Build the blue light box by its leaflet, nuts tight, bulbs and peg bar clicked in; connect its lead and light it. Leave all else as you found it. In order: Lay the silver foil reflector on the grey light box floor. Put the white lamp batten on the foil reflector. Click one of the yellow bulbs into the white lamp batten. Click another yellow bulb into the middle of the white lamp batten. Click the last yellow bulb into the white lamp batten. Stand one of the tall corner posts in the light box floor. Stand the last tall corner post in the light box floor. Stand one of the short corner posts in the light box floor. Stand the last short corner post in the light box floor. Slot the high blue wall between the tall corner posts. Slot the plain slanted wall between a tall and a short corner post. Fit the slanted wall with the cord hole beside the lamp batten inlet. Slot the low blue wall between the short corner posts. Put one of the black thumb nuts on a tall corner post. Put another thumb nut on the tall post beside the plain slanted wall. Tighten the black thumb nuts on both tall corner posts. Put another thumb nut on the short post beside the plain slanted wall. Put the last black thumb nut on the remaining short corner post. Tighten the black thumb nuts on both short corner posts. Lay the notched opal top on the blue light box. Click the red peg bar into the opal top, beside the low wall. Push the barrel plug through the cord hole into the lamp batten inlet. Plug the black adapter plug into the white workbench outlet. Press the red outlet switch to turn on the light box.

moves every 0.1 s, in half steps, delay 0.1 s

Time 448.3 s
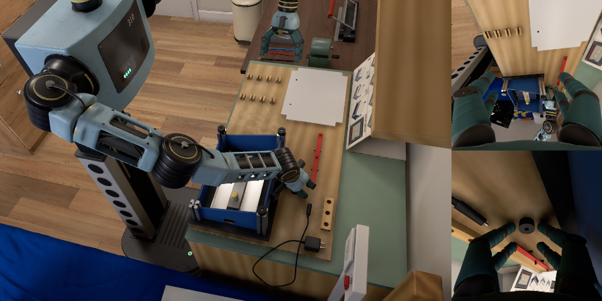C553 R536741394528592526431500573032t519476631i519524631m481525631r481475631e459650357 L530684484486593467591500459100t519558631i519442631m481442631r481558631e474625544

hold
Rt500505500i500495500m500495500r500505500
hold
Rt500505500m500495500r500505500
Rt500505500i500495500m500495500r500505500
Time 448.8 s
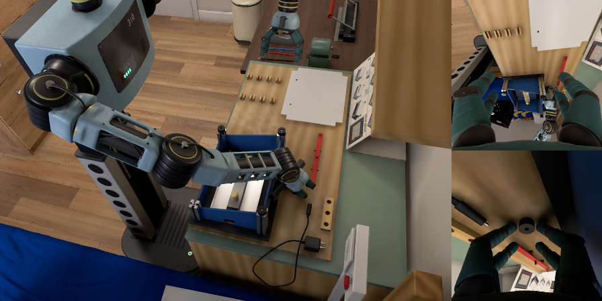C553 R536741394528592526431500573027t519478631i519521631m481522631r481478631e459650357 L530684484486593467591500459100t519558631i519442631m481442631r481558631e474625544

Rt500505500i500495500m500495500r500505500
Rt500506500i500495500m500495500r500505500
Rt500501499i500501500m500495500r500505500
Rm500495500r500505500
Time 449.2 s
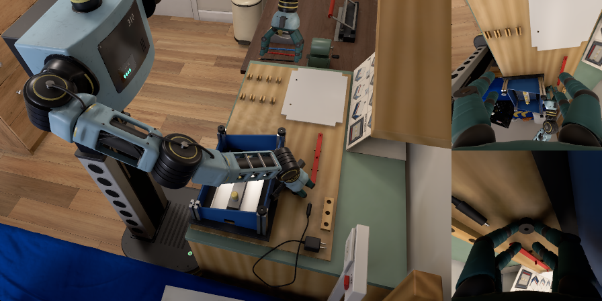C553 R536741393528592526431500573020t518481632i519518631m481516631r481484631e459650357 L530684484486593467591500459100t519558631i519442631m481442631r481558631e474625544

Rt500500499m500495500r500505500
Rm500495500r500505500
Rm500495500r500505500
Rm500495500r500505500
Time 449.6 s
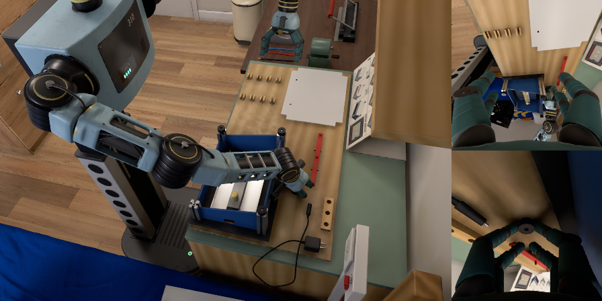C553 R536741394528592526431500573021t518481631i519518631m481510631r481490631e459650357 L530684484486593467591500459100t519558631i519442631m481442631r481558631e474625544

Rm500495500r500505500
Rt500506499i500492498m500493497r500507497
Rt500512496i500483493m500485491r500515491
Rt500516493i500475489m500478486r500521486
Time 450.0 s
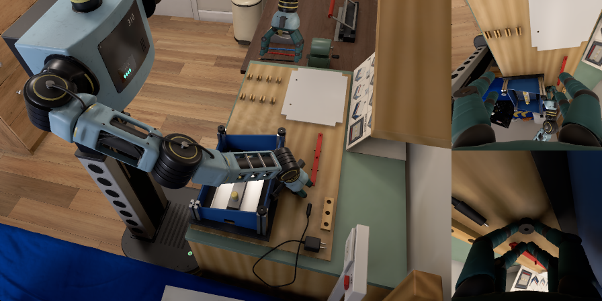C553 R536741394528592526431500573020t518481631i519518631m481507631r481494631e459650357 L530684484486593467591500459100t519558631i519442631m481442631r481558631e474625544

Rt500512495i500480491m500483490r500517490
Rt500506498i500487496m500490495r500510495
Rt500504499i500489496m500492496r500507496
hold
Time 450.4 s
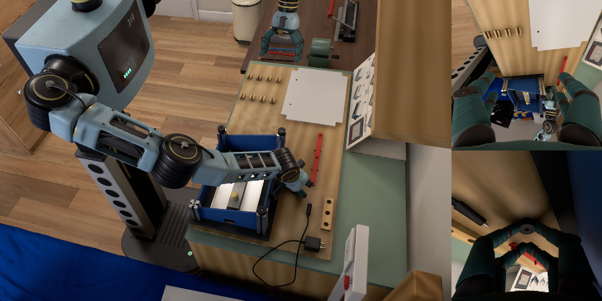C553 R536741394528592526431500573018t518483630i519517631m481506630r481495630e459650357 L530684484486593467591500459100t519558631i519442631m481442631r481558631e474625544

Rr500508496
Rt500506498
R498494499 L495496496t500494500i500505500m500505500r500494500
R498470499 L486484489501498498500t500488500i500511500m500511500r500488500
R498438499 L475474477501494498500t500488500i500511500m500511500r500488500
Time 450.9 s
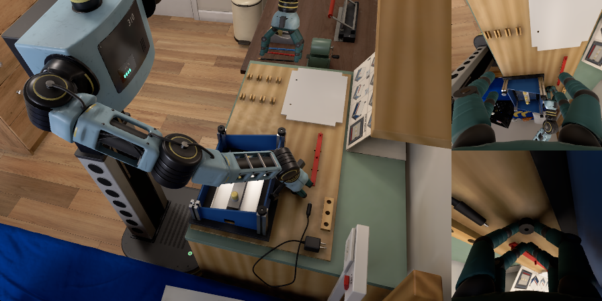C553 R536741394528592526431500573018t518482631i519517630m481506630r481494630e459649356 L530684484486593467591500459094t519555631i519445631m481445631r481555631e474624544

R496404499 L451486452505480497500t500488500i500511500m500511500r500488500
R494380498m500491495r500510496 L428510431510466498500t500488500i500511500m500511500r500488500
R487368497502492501500t500508497i500486495m500489494r500512494 L412530415515452497500t500488500i500511500m500511500r500488500
R477366494502484501500t500510497i500484494m500486493r500514493 L406538410517442498500t500488500i500511500m500511500r500488500
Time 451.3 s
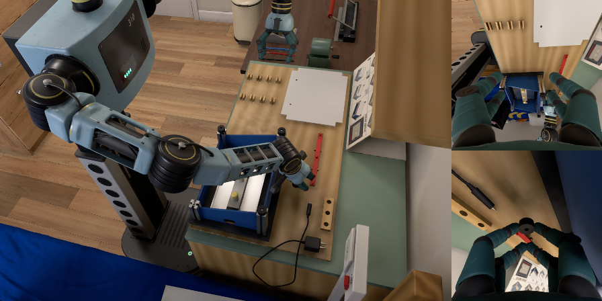C553 R536726394529592526431501573018t518482630i519517630m481506630r481494630e460638346 L523683476491595470596500471064t519538631i519458632m481458631r481540631e472624546

R452380489502474501500t500511496i500481492m500484491r500516491 L407540409517434498500t500490500i500511500m500511500r500488500
R423400484502466501500t500513495i500479491m500482490r500518490e459438420 L407540406518430500500t500495500i500511500m500511500r500495500
R396432479502460501500t500514494i500477489m500480488r500520488e446452417 L405542407520426501500t500496500i500505500m500505500r500495500
R378460475502456501500e438468421 L407542406520426504500t500499500r500498500
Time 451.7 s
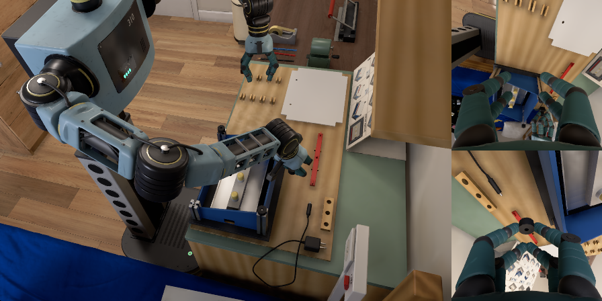C553 R530709392525592529423501564017t518483630i519517630m481505630r481494630e457629337 L510690464501598478600500503042t519528631i519470632m481469632r481529631e475626543

R367484474500454503500e433482427 L407542406521426506500t500493499i500508498m500508498r500490498
R364494474500450503500e429488432 L408542407519428508500t500499500i500502500m500503500r500498500
R362498476500448503500 L410540411516434508500i500501500m500501500
R364500477502448501500 L413542416514442509500e549560383
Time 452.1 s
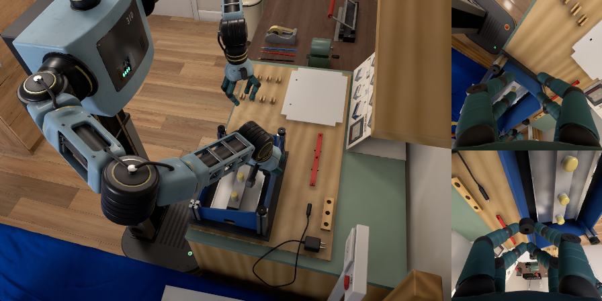C553 R510704388518592534410501543017t518483630i519517630m481505630r481495629e446624324 L495697448504600491590500543032t519523631i519475631m481475631r481524630e487634529

R364500477502448501500 L429546432509454508500
R362500476500448503500 L447554451508466506500t500501500
R361500477500450503500 L470552473
R363500478500452503500 L486546489
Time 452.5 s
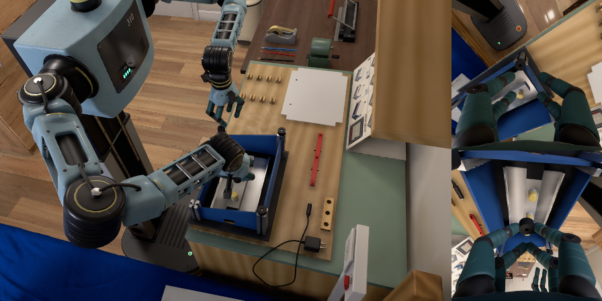C553 R488704384507592538401501516017t518483630i519517630m481505630r481495630e432623315 L482705436501600500574499567035t519526631i519474631m481474631r481526631e493644512

R367500479500456503500 L494530498
R371502480499460502500
R392516484499468502500
R416530489500474503500
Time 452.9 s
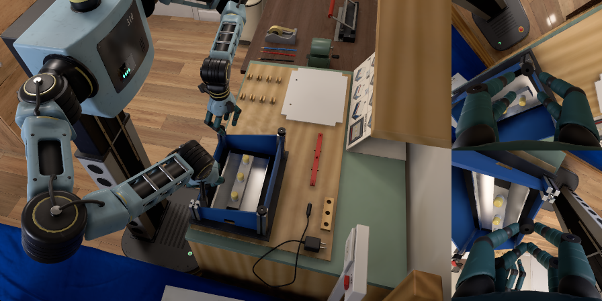C553 R466704380497592539400501491017t518483630i519517630m481505630r481495629e418623309 L481711435500600500572500570036t519526631i519474631m481474631r481526631e493647509

R449538492500482503500 L500498503500498500500
R476538498500488503500t500511496i500480491m500484491r500517491e507506501
R493528499t500506498i500487495m500490495r500510495
Rt500504499i500490497m500493497r500508497 L499500502
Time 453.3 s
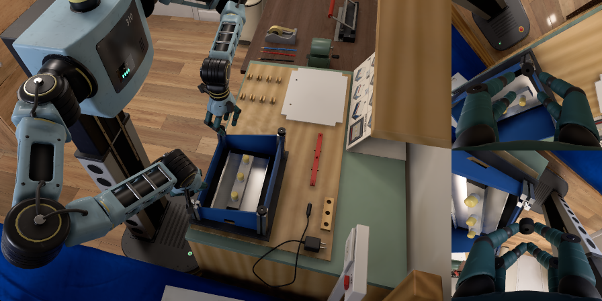C553 R455709378492592538402500479017t518483630i519517630m481505630r481495630e412625308 L481711435500600500571500570036t519526631i519474631m481474631r481526631e493647510

Rt500505499
R496502502m500492496
R496500502
hold
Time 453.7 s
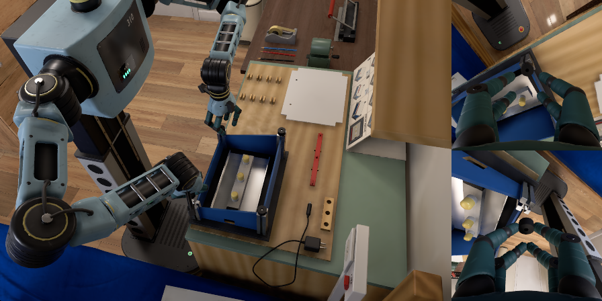C553 R455711378491592538403500478019t518482631i519517631m481506630r481494630e414625308 L481711435500600500571500570036t519526631i519474631m481474631r481526631e493647510

hold
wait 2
R500500503 L499500504
R499500504
hold
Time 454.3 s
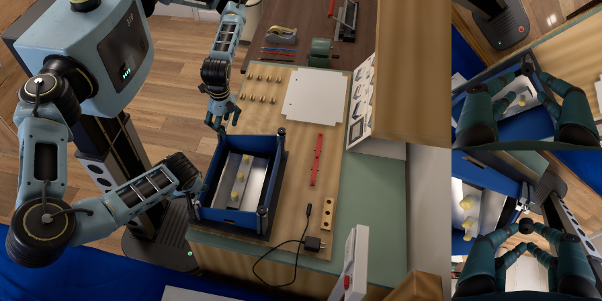C553 R455712378491592538403500478019t518482631i519517631m481506630r481494630e414625308 L481711435500600500571500570036t519526631i519474631m481474631r481526631e493647510

hold
hold
R503502490
R506506479
R505512478
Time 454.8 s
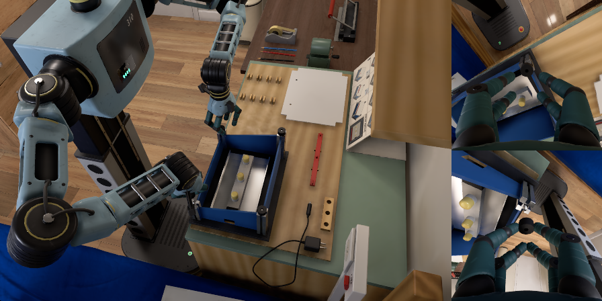C553 R455712378491592538403500478019t518482631i519517631m481506630r481494630e414625308 L481711435500600500571500570036t519526631i519474631m481474631r481526631e493647510

R503516484
R501512493
hold
hold
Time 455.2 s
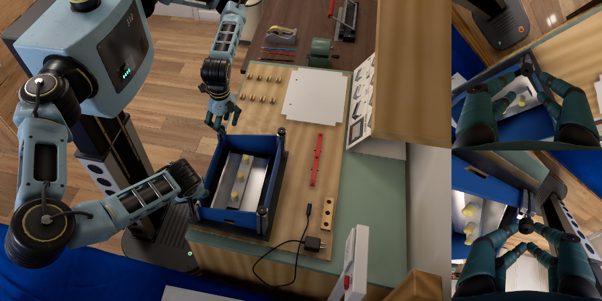C553 R456714375491592538403500478019t518482631i519517631m481506630r481494630e413626308 L481711435500600500571500570036t519526631i519474631m481474631r481526631e493647510

hold
hold
R499502502
R499506502
R499510502
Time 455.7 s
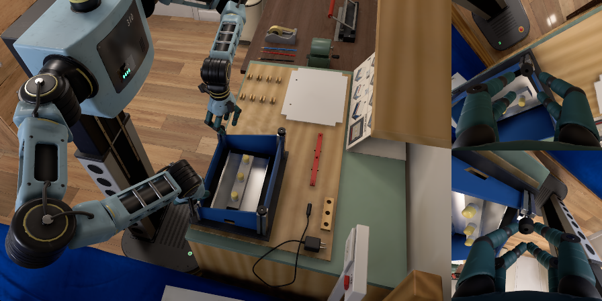C553 R456714375491592538403500478019t518482631i519517631m481506630r481494630e413626308 L481711435500600500571500570036t519526631i519474631m481474631r481526631e493647510

R499512502
R499512502
R499510502
hold
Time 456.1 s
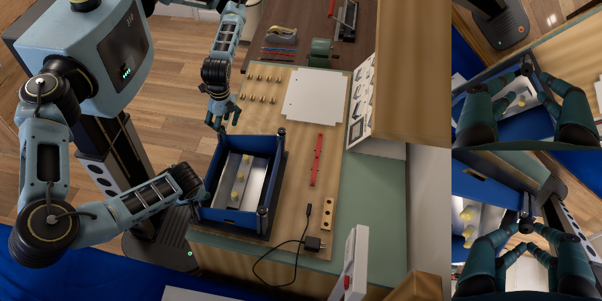C553 R456716375491592538403500478019t518482631i519517631m481506630r481494630e414626308 L481711435500600500571500570036t519526631i519474631m481474631r481526631e493647510

R497502503t500507498i500489496m500491496r500509496
R497502503t500509497i500486495m500488494r500512494
Rt500510496i500484493m500486492r500514492
R499498502t500512496i500482492m500484491r500516491
Rt500512496i500481492m500483491r500517491
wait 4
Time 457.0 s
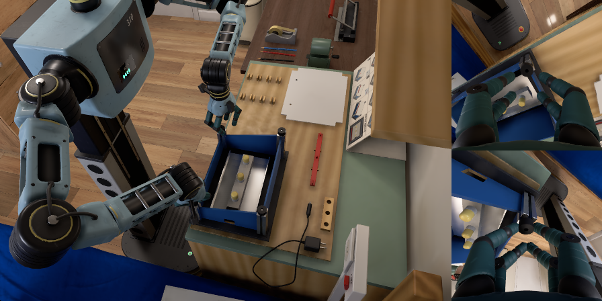C553 R456717375491592538403500478017t519482630i519516630m481505630r481495630e414627308 L481711435500600500571500570036t519526631i519474631m481474631r481526631e493647510

R497500503t500508497i500487495m500488494r500511494 L502514507500470500500t500499500i500502500m500502500r500498500
Rt500506498i500491496m500492496r500507496 L505530509500446500500t500495499i500508498m500508498r500492498
L505540509500446500500t500499500i500501500m500501500r500499500
L502540507500466500500t500499500
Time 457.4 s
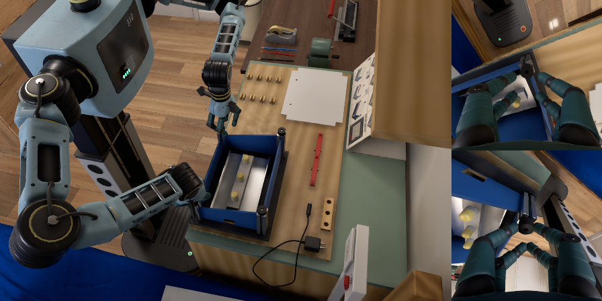C553 R456717375491592538402500478018t519482630i519517630m481506630r481494630e414627308 L482714436500600500558500582029t519523631i519478631m481478630r481522630e492648511

Ri500490497 L499528504498486499500
Li500499500
hold
hold
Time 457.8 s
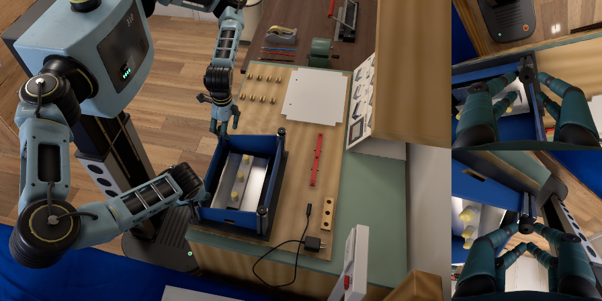C553 R456717375491592538403500478018t519482630i519517630m481506630r481494630e414627308 L482718436500600500549500587032t519524631i519476631m481476631r481524631e490651511

Rt500508498i500488496m500490495r500511495
Rt500509497i500485494m500487494r500513494
R496500502500498500500t500505498i500493497m500494497r500507497
R496500502498496499500t500499500i500501500m500501500r500499500
R496500502497486497500t500498500i500503500m500502500r500497500
R496500502493472496500t500496500i500504500m500504500r500496500 L499500502500498500500
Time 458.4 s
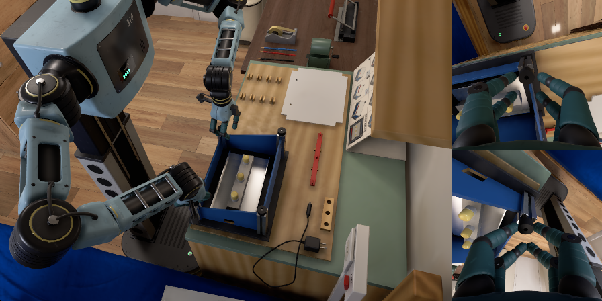C553 R456717375491592537403500475021t519480631i519518630m481507630r481492630e415627309 L482718436500600500549500587031t519524631i519476631m481476631r481524631e490651511

R493500502487444494500t500493500i500508500m500513500r500487500
R490500500479412488500t500492501i500505501m500515501r500486501 L499500502500496500500
R487502497474384481500t500498501m500512501r500488501e570490521
R487502494475370474500t500502501m500507501 L499498502500496500500
